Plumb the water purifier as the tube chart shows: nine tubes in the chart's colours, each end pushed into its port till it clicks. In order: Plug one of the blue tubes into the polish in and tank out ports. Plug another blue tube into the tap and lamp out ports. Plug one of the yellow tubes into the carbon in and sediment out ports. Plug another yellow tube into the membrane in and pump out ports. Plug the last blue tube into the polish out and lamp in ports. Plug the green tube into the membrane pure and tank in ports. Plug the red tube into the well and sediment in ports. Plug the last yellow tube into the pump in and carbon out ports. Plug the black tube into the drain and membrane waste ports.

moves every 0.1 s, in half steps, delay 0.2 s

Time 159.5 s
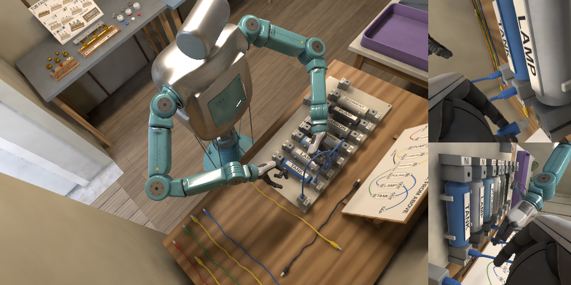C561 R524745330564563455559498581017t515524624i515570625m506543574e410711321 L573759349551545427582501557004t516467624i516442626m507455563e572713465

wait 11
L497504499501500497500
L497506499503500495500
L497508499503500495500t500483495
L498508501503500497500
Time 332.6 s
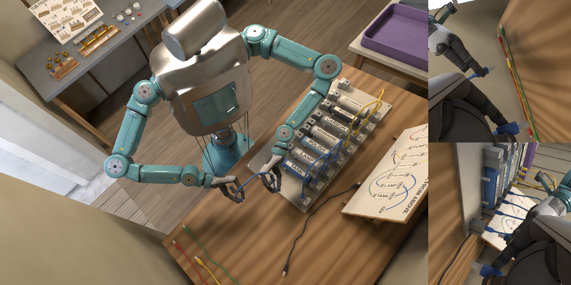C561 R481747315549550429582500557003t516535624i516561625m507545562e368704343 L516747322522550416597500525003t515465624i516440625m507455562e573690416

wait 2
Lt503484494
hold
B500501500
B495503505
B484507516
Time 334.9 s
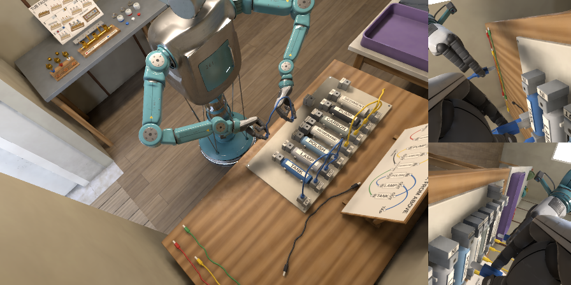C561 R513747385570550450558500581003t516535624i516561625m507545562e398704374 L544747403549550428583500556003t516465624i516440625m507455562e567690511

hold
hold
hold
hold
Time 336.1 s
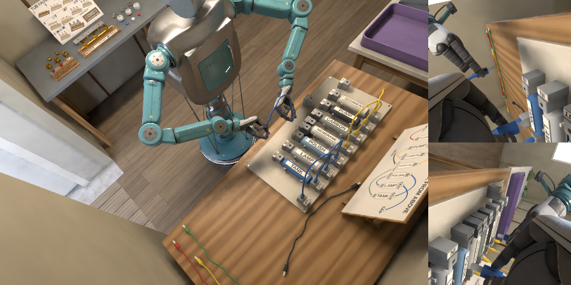C561 R513747386571550450558500581003t514535624i516561625m507545562e398704374 L544747404549550429583500556003t515465624i516440625m507455562e566698515

Le484548516
Le480552515
Le475554513
Le470558512
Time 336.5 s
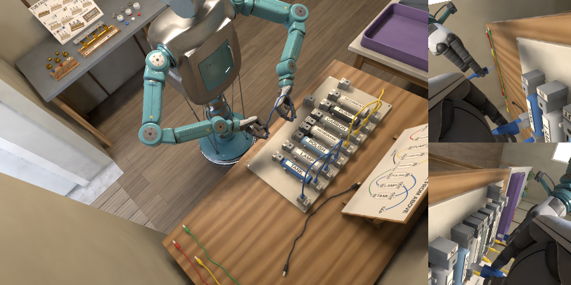C561 R513747386571550450558500581003t515535624i516561625m507545562e398704374 L544747404549550429582500557003t515465624i516440625m507455562e563708518

Le465560509
L499500498e458562506
Le451564504
Le456554500
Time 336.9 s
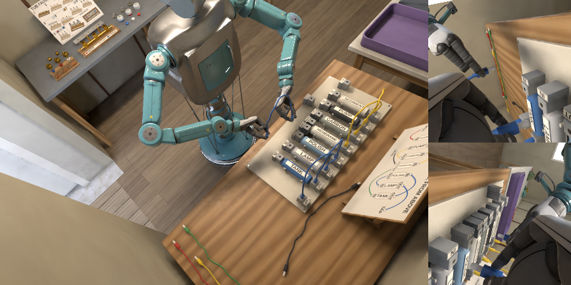C561 R513747386571550450558500581003t515535624i516561625m507545562e398704374 L544747404549550429583500556003t515465624i516440625m507455562e557720521

hold
L500500500
hold
hold
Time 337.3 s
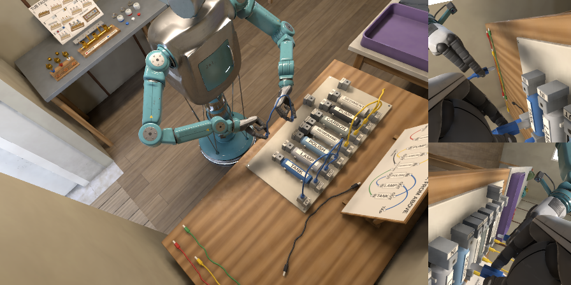C561 R513747386571550450558500581003t515535624i516561625m507545562e398704374 L544747404549550429583500556003t515465624i516440625m507455562e549730521

hold
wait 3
Re494520508
Re491536516
Re490540520
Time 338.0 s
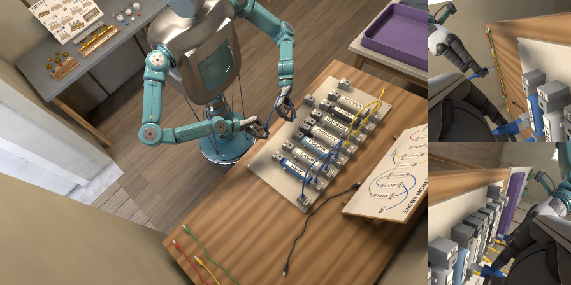C561 R513747386571550449558500581003t515535624i516561625m507545562e398704374 L544747404549550428582500557003t515465624i516440625m507455562e549730521

Re491540522
Re491544524
Re494548527
Re496552533
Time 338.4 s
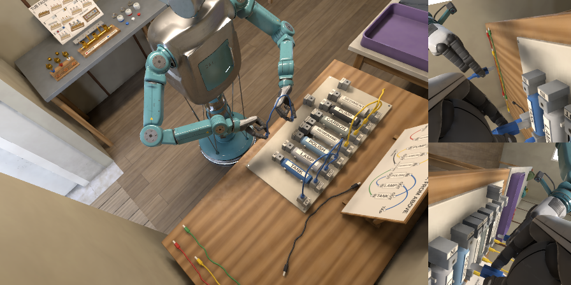C561 R513747386571550450558500581003t515536624i516561625m507545562e396712378 L544747404549550428583500557003t515465624i516440625m507455562e549729521

Re498554539
Re501558542
Re505560547
Re506544538
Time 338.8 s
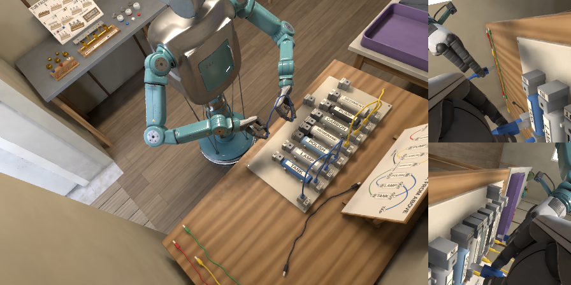C561 R513747386571550450558499581003t515536624i516561625m507545562e395722384 L544747404549550428583500557003t515465624i516440625m507455562e549729521

R500500500
hold
hold
hold
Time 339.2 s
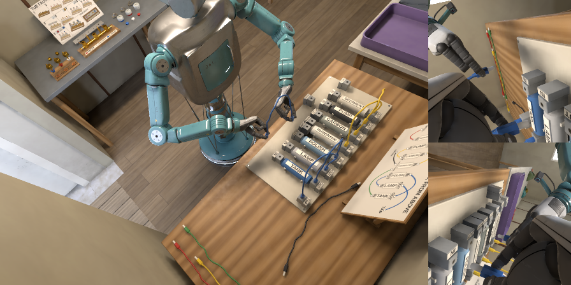C561 R513747386571550450558500581003t515536624i516561625m507545562e396731391 L544747404549550428582500557003t515465624i516440625m507455562e549730521

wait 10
Rt503516495
hold
hold
hold
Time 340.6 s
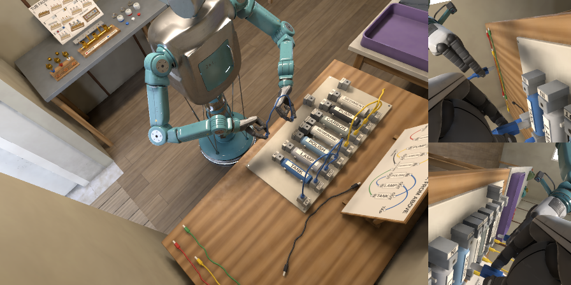C561 R513747386571550450558500581003t515535624i516561625m507545562e396731391 L544747404549550428582500557003t515465624i516440625m507455562e549730521

hold
hold
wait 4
R506500494 L505504496
R515502487499500498500 L510510492503500501500
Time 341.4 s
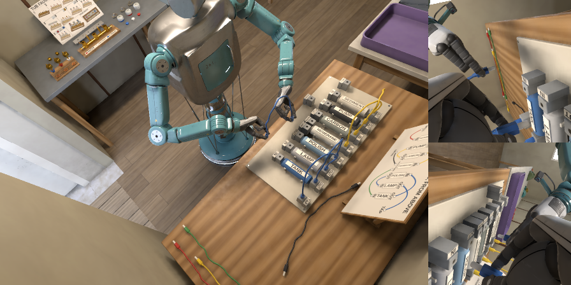C561 R513747386571550450558500581003t516535624i516560625m507545562e396731391 L544747404549550429582500557003t515465624i516440625m507455562e549730521

R522506478499498496500t500516494 L516520486504500505500
R528510470499498496500 L523528480504500505500
R528516470 L527534474506498504500
R525518475499500498500 L528536472506498504500
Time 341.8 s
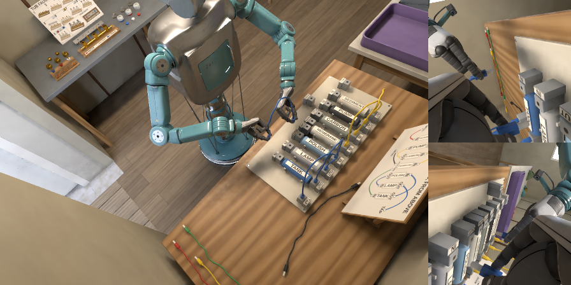C561 R516748383571549450558499582003t516535624i516560625m507545562e398730390 L546749402548552429583501556003t515465624i516440625m507455562e550729519

R518514484 L526530477
R509512491 L520524483501500502500
L511516490
L506510494
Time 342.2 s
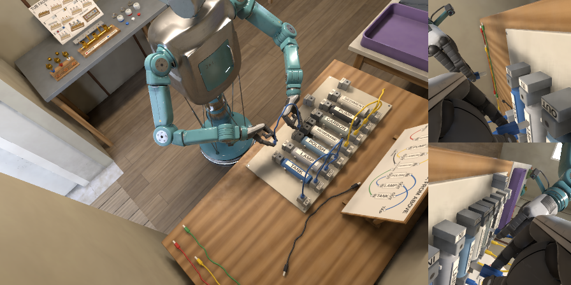C561 R521751377572547450558499582003t516535624i516560625m507545562e403730389 L552756397547555431582501557003t515465624i516440625m507455562e550727514

R500500500 L503506497
hold
hold
hold
